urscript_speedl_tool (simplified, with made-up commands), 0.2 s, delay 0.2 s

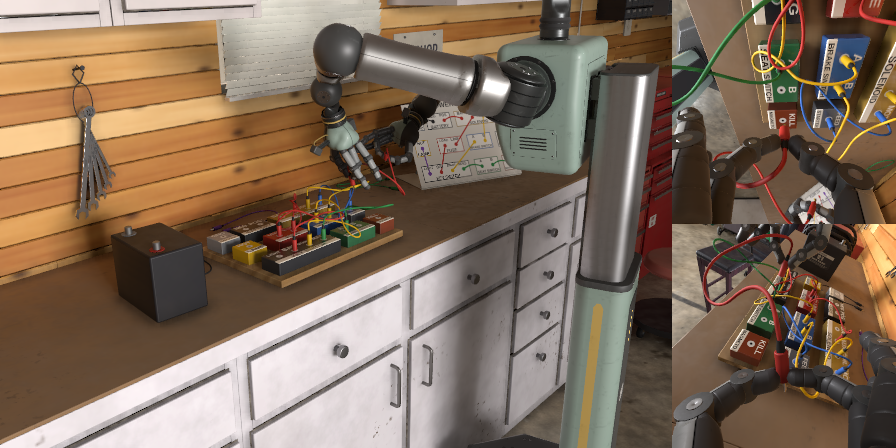R 129 465 1857, -54 52 -66, -84 -37 40, 5, tips 0 -12 128, 23 78 145, 0 10 130, -23 89 140. L 27 454 1672, 23 94 24, -65 -3 76, 5, tips 0 13 144, 23 -84 143, 0 -10 146, -23 -80 145. Base. Camera 658, -1 33 94, 100 2 0

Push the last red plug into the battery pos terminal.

right: speedl(in_tool([-0.001, 0.000, -0.001, 0.00, 0.00, 0.00]), a=5)
right: rq_move(255)
right: set_thumb([0.000, 0.000, 0.000])
right: set_index([0.000, 0.000, 0.000])
right: set_middle([0.000, 0.000, 0.000])
right: set_ring([0.000, 0.000, 0.000])
left: speedl(in_tool([0.003, -0.002, -0.002, 0.00, 0.00, 0.00]), a=5)
left: rq_move(255)
left: set_thumb([0.000, 0.000, 0.000])
left: set_index([0.000, 0.000, 0.000])
left: set_middle([0.000, 0.000, 0.000])
left: set_ring([0.000, 0.000, 0.000])
set_base([0.000, 0.000, 0.00])
